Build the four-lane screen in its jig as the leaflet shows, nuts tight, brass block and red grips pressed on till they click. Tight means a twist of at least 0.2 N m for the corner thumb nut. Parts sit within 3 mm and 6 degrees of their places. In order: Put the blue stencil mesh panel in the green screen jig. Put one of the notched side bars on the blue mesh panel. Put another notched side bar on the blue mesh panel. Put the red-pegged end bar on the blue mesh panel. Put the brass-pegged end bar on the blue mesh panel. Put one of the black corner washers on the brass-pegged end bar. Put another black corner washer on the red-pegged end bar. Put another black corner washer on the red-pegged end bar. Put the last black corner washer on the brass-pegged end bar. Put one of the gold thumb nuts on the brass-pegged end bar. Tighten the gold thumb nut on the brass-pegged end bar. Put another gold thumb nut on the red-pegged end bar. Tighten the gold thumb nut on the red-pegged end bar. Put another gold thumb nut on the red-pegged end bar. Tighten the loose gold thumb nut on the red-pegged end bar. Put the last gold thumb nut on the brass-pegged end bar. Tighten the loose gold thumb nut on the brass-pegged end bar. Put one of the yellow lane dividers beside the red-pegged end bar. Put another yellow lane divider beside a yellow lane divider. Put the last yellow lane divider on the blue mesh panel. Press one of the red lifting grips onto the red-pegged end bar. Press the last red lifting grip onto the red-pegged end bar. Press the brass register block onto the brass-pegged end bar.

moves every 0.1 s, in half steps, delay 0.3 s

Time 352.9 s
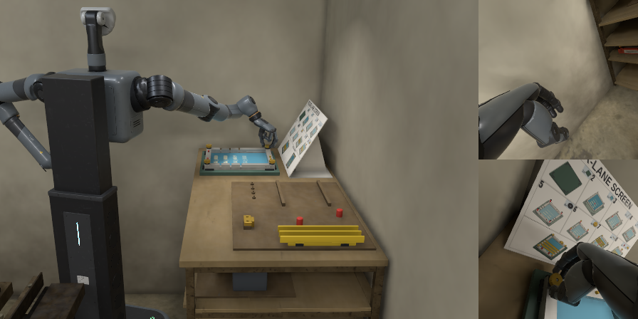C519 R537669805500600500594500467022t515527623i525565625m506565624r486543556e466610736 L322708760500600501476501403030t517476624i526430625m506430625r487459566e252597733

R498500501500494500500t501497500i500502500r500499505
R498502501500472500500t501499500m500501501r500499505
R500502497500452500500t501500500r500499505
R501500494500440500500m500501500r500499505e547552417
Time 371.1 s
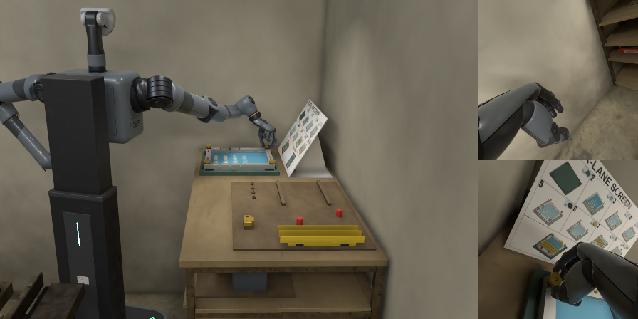C519 R536669805500600500594500467020t512528623i525567626m506562624r486543556e465611736 L322707760500600501476501403030t517476624i526430625m506430625r487459566e252597733

Rt502499501m500504501r500498506
Rm500500501r500500505
Rr500500503
hold
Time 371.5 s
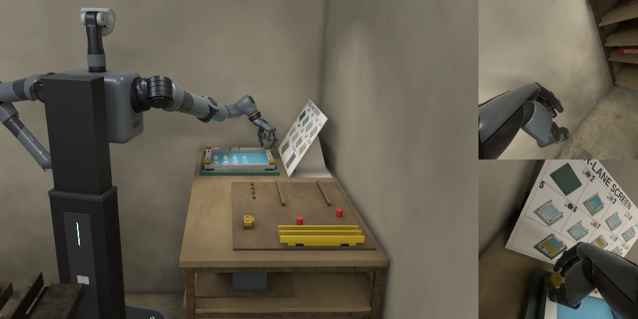C519 R536669805500600500594500467032t516522623i526571625m506571624r487541561e465611736 L322707760500600501476501403030t517476624i526430625m506430625r487459566e252597733

Rm500499500
hold
R502500499
hold
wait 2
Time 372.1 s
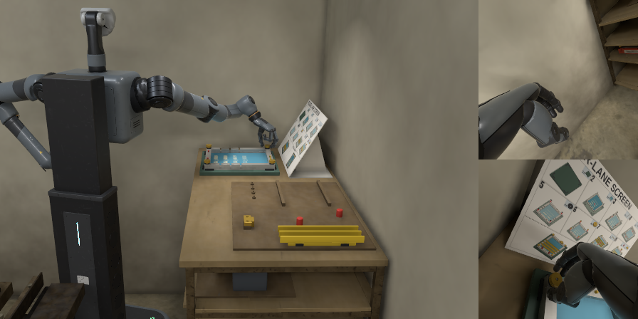C519 R536669805500600500594500467032t516523624i526571624m506571625r487541566e465611736 L322707760500600501476501403030t517476624i526430625m506430625r487459566e252597733

R500492500500490500500t500499500i500501500m500502500
R499484498500480500500
R498474494500466500500m500501500 L502500499
R490466490501456502500
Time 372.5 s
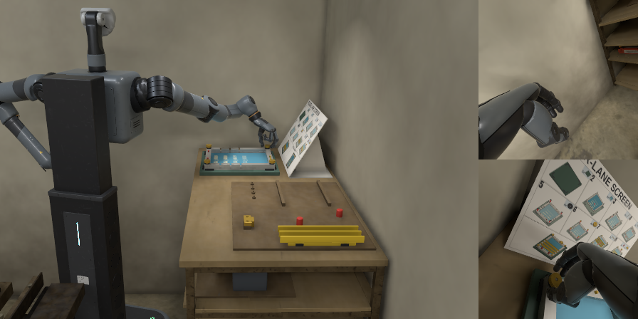C519 R536668805500600500595500468032t516523624i526571624m506571625r487541566e465611736 L322707760500600501476501403030t517476624i526430625m506430625r487459566e252597733

R470472475501464502500
R449484459500478500500
R432492447500490500500
R427498443
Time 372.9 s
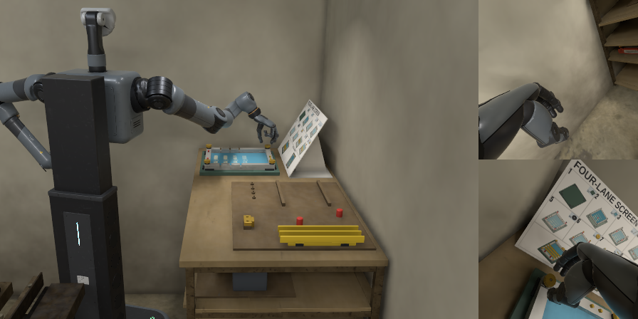C519 R535662803500600500600500494034t516522624i526572624m506572625r487541566e474619723 L322707760500600501476501403030t517476624i526430625m506430625r487459566e252597733

R440500453e502528448
R460502468
R482502486
R495504497
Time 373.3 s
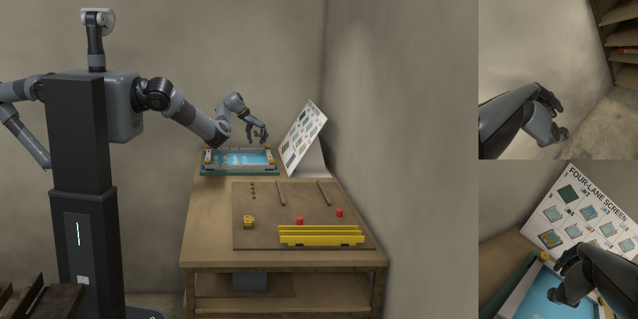C519 R519660791501600501600499501034t516522624i526572624m506572625r487541566e477631703 L322707760501600501476501403030t517476624i526430625m506430625r487459566e252597733

hold
hold
hold
hold
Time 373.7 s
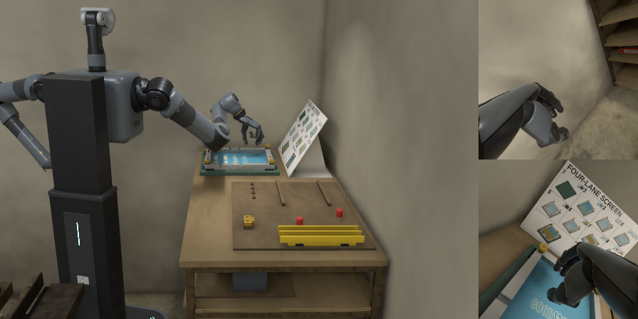C519 R517661790500600501600500500034t516522624i526572624m506572625r487541566e477632701 L322708760500600501476501403030t517476624i526430625m506430625r487459566e252597733

R498500501
hold
hold
hold
B500500498
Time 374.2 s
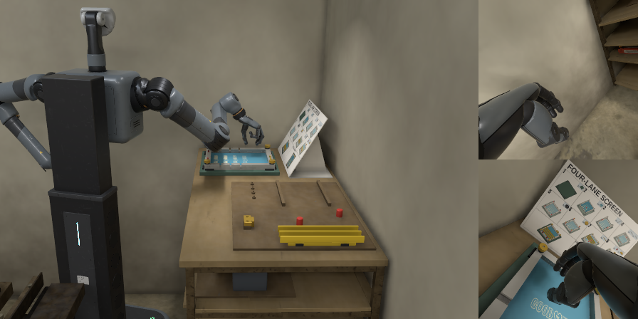C519 R517661790500600500600500500034t516522624i526572624m506572625r487541566e477632702 L322708760500600501476501403030t517476624i526430625m506430625r487459566e252597733

B500500490
B500500478
R502500499 B500500465
R503502498 L503500500 B500500454
R505502496 B500500445
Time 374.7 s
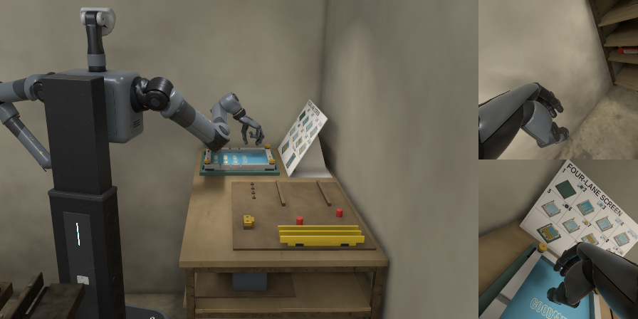C519 R517661789500600500600500500034t516522624i526572624m506572625r487541566e477632701 L323708760501600501475501403030t517476624i526430625m506430625r487459566e253597734

R503500498 L503498500 B500500438
B500500432
B500500427
R500500497 L500500500 B500500423
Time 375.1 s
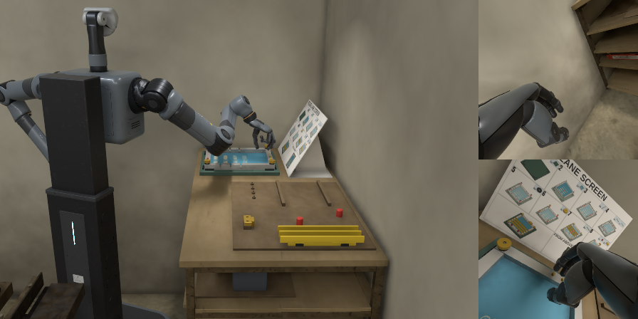C519 R531661768500600500599500486034t516522624i526572624m506572625r487541566e480632686 L335708765501600501463501407030t517476624i526430625m506430625r487459566e262597748

R500500497 B500500422
B500500422
B500500423
B500500427
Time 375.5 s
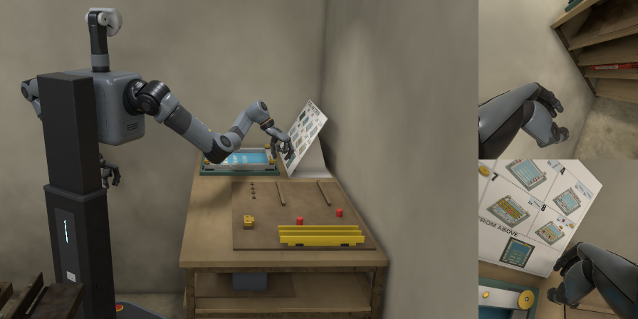C519 R548661730500600500594500466034t516522624i526572624m506572625r487541566e480632662 L356708771501600501444501417030t517476624i526430625m506430625r487459566e280597769

B500500433
B500500440
B500500448
R500498503 B500500457
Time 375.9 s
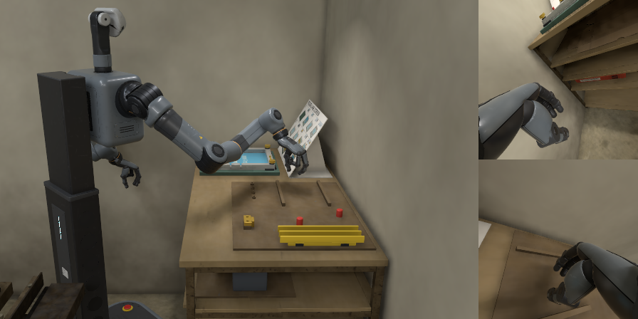C519 R557661687500600500583500445034t516522624i526572624m506572625r487541566e474632636 L379707771501600501426501433030t517476624i526430625m506430625r487459566e305597787

B499500468
R500500503 L498500501 B499500480
B500500491
R498498504 L496500501
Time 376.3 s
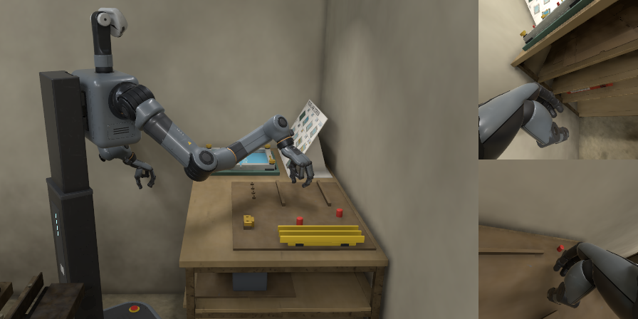C519 R556661656500600501573500432034t516522624i526572624m506572625r487541566e467632619 L394707768501600500416501446030t517476624i526430625m506430625r487459566e324597796

hold
hold
L500500500
hold
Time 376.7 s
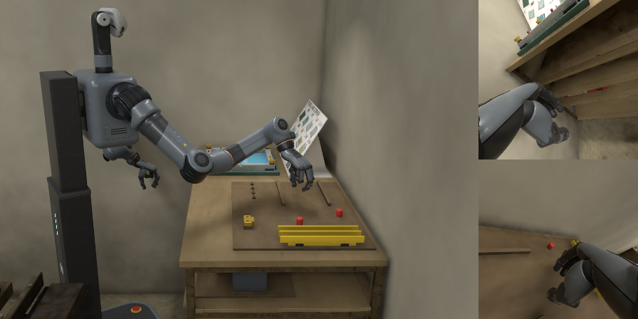C519 R555661649500600501571500429034t516522624i526572624m506572625r487541566e465632616 L397707766501600500414501449030t517476624i526430625m506430625r487459566e329597797

hold
hold
R502498480500504500500t500506500i500497500m500496500
R506496457500510500500i499491500m500490500
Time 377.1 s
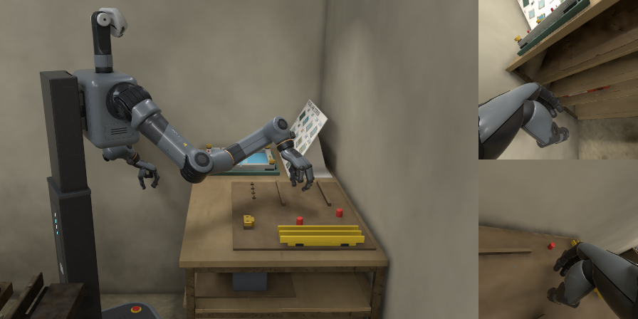C519 R555661649500600500571500429034t516522624i526572624m506572625r487541566e465632616 L397707767501600500414501449030t517476624i526430625m506430625r487459566e329597797

R512494424500520500500t500506500i499490500m500495500
R513492398500530500500t500505500i500496500m500495500
R515494381499536498500t500503500i500499500m500499500
R519494375499540498500t501506498i500498499m500496499e506480475
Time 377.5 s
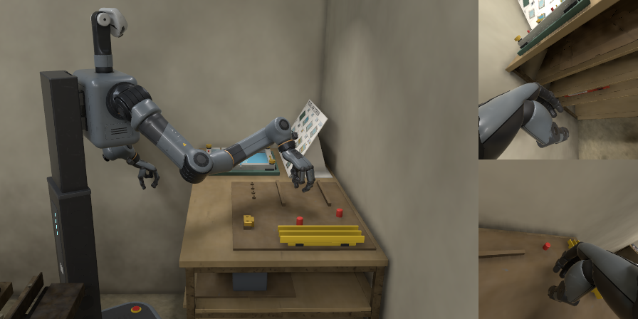C519 R556660643500600500567500426023t516526624i525567625m506566625r487541566e464632614 L397708767501600500414501449030t517476624i526430625m506430625r487459566e329597797

R519496373497544500500t500503500i500498500m500498500e512474480
R517500374497544500500t500505499m500498499
R517504374497542500500t501509497i500497499m500496498r500500498
R519508375499540498500t500501500i500501500m500499500r500500501
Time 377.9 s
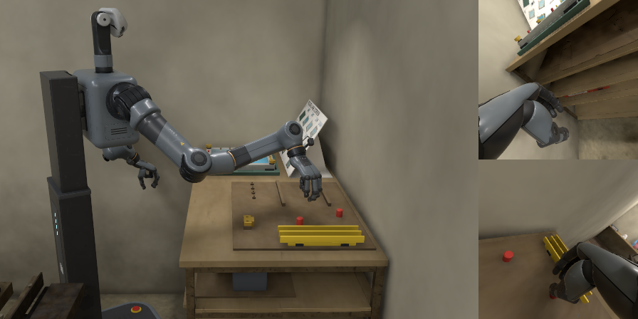C519 R560659617501600500543500410014t517532623i525563624m506562624r487541566e464629609 L397707767501600500414501449030t517476624i526430625m506430625r487459566e329597797

R516524388499536498500t500496501i500500501
R512536409497528500500i500501501
R507540448497518500500t500497501
R504536482499508498500
